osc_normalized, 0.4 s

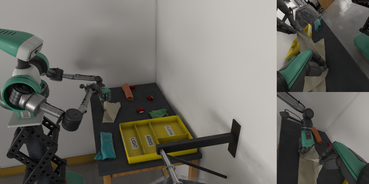R 466 117 158, 17 20 -97, 63 73 26, 0, tips 14 40 125, 21 52 126, 4 52 126, -13 47 122, -28 49 109. L 459 242 18, 11 -2 -99, -14 99 -3, 0, tips 18 -46 123, 21 -55 125, 4 -49 126, -12 -47 122, -27 -49 109. Base. Camera 407 -1528 1069, 16 87 -47, 98 -19 -3

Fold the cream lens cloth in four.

[0.000, 0.000, 0.000, 0.000, 0.000, 0.000, 1.00, 0.000, 0.000, 0.000, 0.000, 0.000, 0.000, 0.000, 0.000, 0.000, 0.000, 0.000, 0.000, 0.000, 0.000, 0.000, 0.044, 0.050, 0.136, 0.000, 0.000, 0.000, 1.00, 0.000, 0.000, 0.000, 0.000, 0.000, 0.000, 0.000, 0.000, 0.000, 0.000, 0.000, 0.000, 0.000, 0.000, 0.000, 0.000, 0.000, 0.000]
